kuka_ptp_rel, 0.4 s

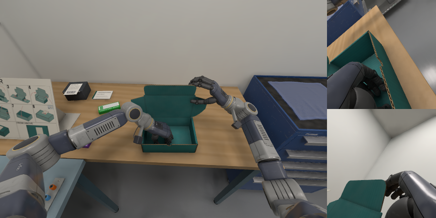R joints 44 44 -49 66 143 -70 -90, 566 -126 235, 31 92 -25, 7 24 97, 62, tips 22 9 124, 20 86 125, 4 85 125, -12 86 122, -28 88 109. L joints 31 65 -88 85 88 -60 -40, 459 4 17, 0 0 -100, -5 100 0, 23, tips 13 -28 124, 21 -66 125, 4 -66 125, -12 -66 122, -28 -69 109. Torso joints 582. Base. Camera 111 -1 587, 71 0 -70, -1 -100 0

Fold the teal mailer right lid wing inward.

R: PTP_REL {A1 -2.34, A2 3.58, A3 0.79, A4 -5.84, A5 0.71, A6 -10.20, A7 -11.61}
R: SET_thumb({thumb_x -5.6, thumb_y -1.0, thumb_z 0.4})
R: SET_index({index_x 0.9, index_y 0.4, index_z 0.6})
L: PTP_REL {A1 -0.03, A2 0.05, A3 0.05, A4 -0.01, A5 0.04, A6 -0.05, A7 0.03}
L: GRIP(27.6)
L: SET_thumb({thumb_x 1.2, thumb_y 0.4, thumb_z 0.5})
L: SET_middle({middle_x 1.0, middle_y 0.2, middle_z -0.5})
